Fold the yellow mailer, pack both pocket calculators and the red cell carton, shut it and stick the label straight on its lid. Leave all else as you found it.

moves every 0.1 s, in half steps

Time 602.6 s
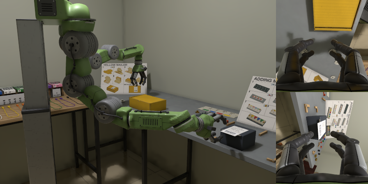C512 R589599509575530558524405518043t519471646i518530647m482530647r482469647e469572500 L500587724500600500422499437046t518531647i518469647m482469646r482531647e453522663

R517546509516502478500t500501500i500498500m500498500r500502500
R507526505508502487500t500505499i500491498m500492498r500509498
Rt500501500i500498500m500498500r500503500
R498500500t500504499i500494498m500494499r500506498
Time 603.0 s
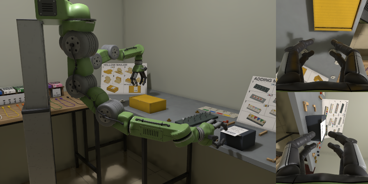C512 R591603510578521559517402513034t519474646i518524646m482525646r482475646e470575500 L500587724500600500422499437046t518531647i518469647m482469646r482531647e453522663

Rt500499501i500502501m500502501r500499501
R502500500
R515508510i500503501
R529516523500498500500r500499500
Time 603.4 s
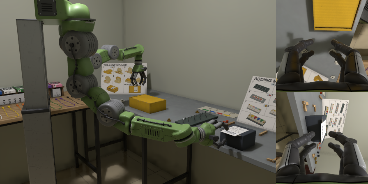C512 R592604511578521559517402513036t519474647i518525647m482526647r482474647e472575500 L500587724500600500422499437046t518531647i518469647m482469646r482531647e453522663

R540516531
R545510534
R538504526
R525500518
